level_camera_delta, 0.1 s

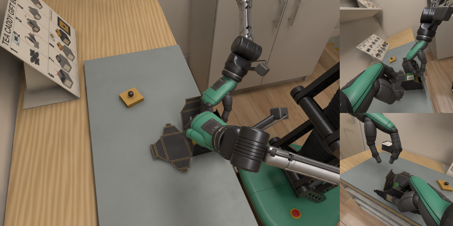R 129 657 491, 14 91 -40, -94 0 -34, 0, tips 16 44 122, 21 56 124, 4 56 125, -13 55 122, -28 54 109. L 85 583 398, 5 97 24, 60 17 -78, 26, tips 15 -26 125, 21 -67 125, 4 -68 125, -12 -68 122, -28 -70 110. Base. Camera 742, -1 77 63, 100 2 0

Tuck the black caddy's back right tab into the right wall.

R500502500500500500500t500511496i500492497m500498499r500499500 L514506481508465493497t500497500i500502500m500502500r500503500l500502500
